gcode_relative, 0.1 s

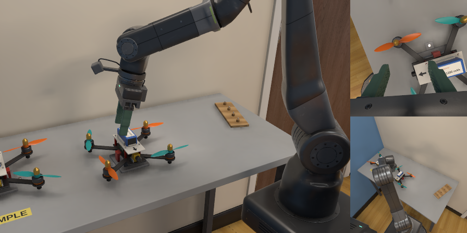R 407 362 165, 4 22 -97, 95 -31 -3, 62. Camera -379 734 624, 74 -51 -45, -56 -83 3

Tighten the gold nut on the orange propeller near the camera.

G91 G1 X6.8 Y-22.0 Z10.1 A5.6 B-1.5 C1.9 S100.3
